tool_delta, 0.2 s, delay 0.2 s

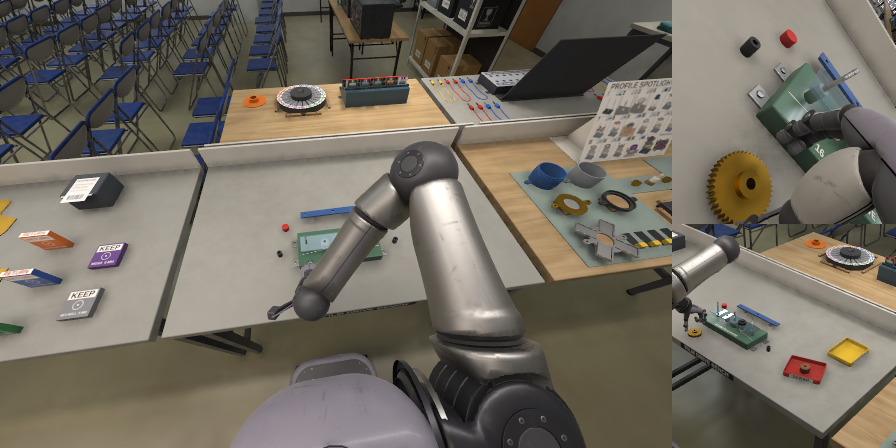R -72 607 218, 0 100 0, -14 0 99, 68, tips 13 -1 105, 20 79 105, 5 80 105, -8 33 55. Base. Head -8 55. Camera 1451, 0 82 57, 100 0 0

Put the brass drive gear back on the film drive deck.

R499499506500500500499t500500500i500500500m500500500r500500500 B500500500 E500499
